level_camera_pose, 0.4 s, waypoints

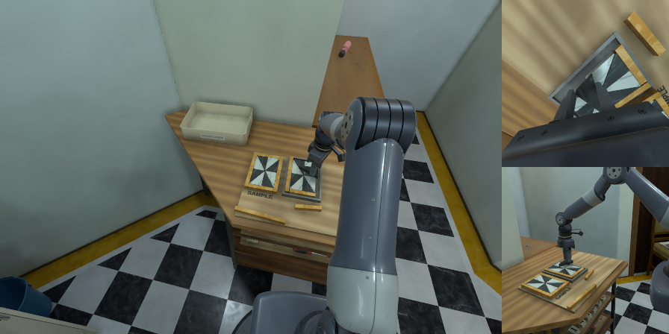R 252 673 573, 0 100 0, -64 0 -77, 39. Base. Camera 750, 0 76 65, 100 0 0
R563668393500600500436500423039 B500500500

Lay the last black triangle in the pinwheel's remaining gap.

R562669394500600500408500461028
